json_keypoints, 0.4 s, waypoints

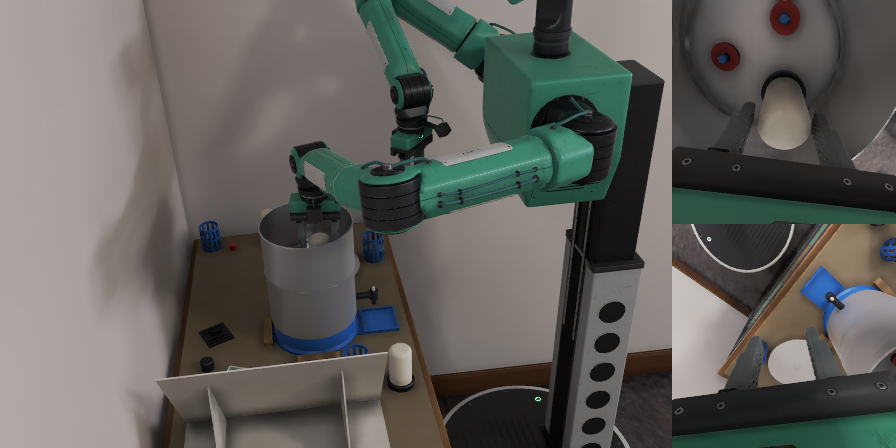R 337 -60 387, 0 0 -100, 66 75 0, 45. L 569 43 296, -1 0 -100, -99 15 1, 60. Base. Camera 600 1412 1150, -5 -86 -51, -99 9 -6
{"right": {"points": [336.9, -60.1, 506.6, 315.3, -84.4, 386.6, 358.2, -35.4, 386.7]}, "left": {"points": [569.8, 42.6, 415.7, 528.9, 48.8, 296.1, 608.2, 36.7, 295.2]}, "base": [0.0, 0.0, 0.000]}

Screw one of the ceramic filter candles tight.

{"right": {"points": [336.9, -60.1, 506.5, 315.2, -84.6, 386.5, 358.2, -35.5, 386.5]}, "left": {"points": [570.4, 43.3, 415.1, 549.1, 40.9, 295.3, 589.1, 45.2, 294.9]}}
